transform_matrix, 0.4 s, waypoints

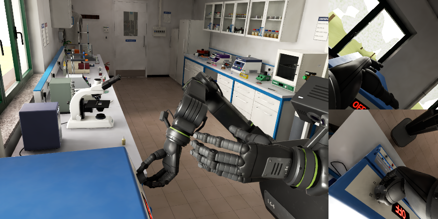R 534 -73 1401, 91 20 -35, -37 8 -92, 19, tips 13 23 104, 18 54 105, 3 55 105, -10 51 102, -23 52 91. L 453 118 1599, 43 -90 6, -90 -43 -10, 81, tips 13 10 103, 18 -89 104, 3 -89 105, -11 -90 102, -24 -88 86. Camera 658 466 1780, -28 -90 -34, -96 28 5
right matrix: 0.161 -0.373 0.914 0.534 -0.975 0.081 0.205 -0.073 -0.150 -0.924 -0.351 1.401; gripper: 0.019; thumb: 0.013 0.023 0.104; index: 0.018 0.054 0.105; middle: 0.003 0.055 0.105; ring: -0.010 0.051 0.102; little: -0.023 0.052 0.091
left matrix: -0.116 -0.897 0.426 0.453 0.015 -0.430 -0.903 0.118 0.993 -0.099 0.063 1.599; gripper: 0.081; thumb: 0.013 0.010 0.103; index: 0.018 -0.089 0.104; middle: 0.003 -0.089 0.105; ring: -0.011 -0.090 0.102; little: -0.024 -0.088 0.086

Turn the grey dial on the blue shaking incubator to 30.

right matrix: 0.052 -0.347 0.936 0.534 -0.903 0.383 0.193 -0.072 -0.426 -0.856 -0.294 1.398; gripper: 0.004; thumb: 0.015 0.047 0.095; index: 0.017 0.040 0.100; middle: 0.004 0.047 0.102; ring: -0.010 0.052 0.102; little: -0.023 0.053 0.092
left matrix: -0.116 -0.898 0.425 0.453 0.015 -0.430 -0.903 0.118 0.993 -0.099 0.063 1.598
